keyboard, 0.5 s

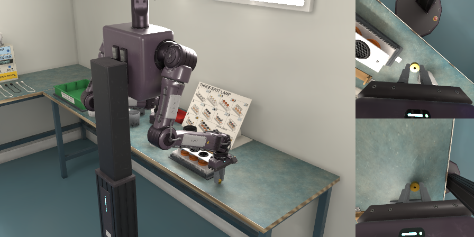R 197 990 1566, -1 100 1, -75 0 -66, 24. L -88 906 1870, 0 100 0, -96 0 27, 25. Base. Camera 1018, 0 40 92, 100 0 0

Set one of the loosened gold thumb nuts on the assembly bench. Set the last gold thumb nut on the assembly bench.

R> d1 f8 e1 z14 L> a4 f39 w1 e50 x8
